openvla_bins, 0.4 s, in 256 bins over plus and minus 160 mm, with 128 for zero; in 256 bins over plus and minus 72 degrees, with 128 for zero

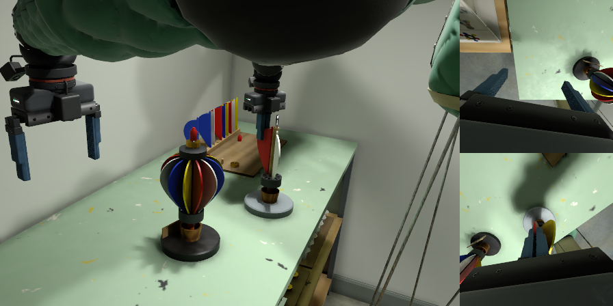R 90 -50 1126, -5 93 35, 82 -16 55, 3. L -269 12 645, -5 93 35, 61 -25 75, 110. Base. Camera 547, 6 -93 -35

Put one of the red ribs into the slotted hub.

129 126 127 128 128 128 38 128 128 128 128 128 128 255 128 128 128
